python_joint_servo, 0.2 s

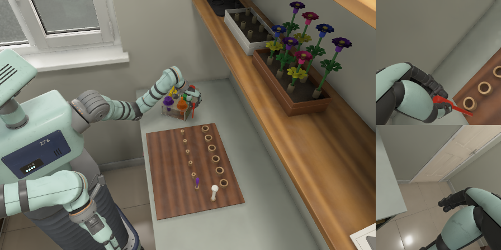R joints 126 34 -99 95 -115 79 -114, 481 38 364, 0 0 -100, 100 0 0, 81, tips 13 -10 103, 18 89 104, 3 90 105. L joints -16 37 75 116 84 -132 56, 129 673 228, 0 -1 -100, -53 -85 0, 6, tips 13 -30 104, 18 -48 105, 3 -50 105. Torso joints 340. Base. Camera 800 37 1096, -50 45 -74, 66 75 1
right.servo_j([2.200, 0.599, -1.726, 1.658, -2.009, 1.386, -1.981])
right.gripper.move(0.081)
right.move_thumb(0.013, -0.010, 0.103)
right.move_index(0.018, 0.089, 0.104)
right.move_middle(0.003, 0.090, 0.105)
left.servo_j([-0.271, 0.649, 1.317, 2.027, 1.475, -2.304, 0.986])
left.gripper.move(0.006)
left.move_thumb(0.013, -0.030, 0.104)
left.move_index(0.018, -0.048, 0.105)
left.move_middle(0.003, -0.050, 0.105)
torso.move(0.340)
base.move(0.000, 0.000, 0.000)

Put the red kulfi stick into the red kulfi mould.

left.servo_j([-0.298, 0.698, 1.412, 1.914, 1.431, -2.283, 0.935])
left.gripper.move(0.000)
left.move_thumb(0.014, -0.040, 0.101)
left.move_index(0.017, -0.042, 0.103)
left.move_middle(0.004, -0.045, 0.104)
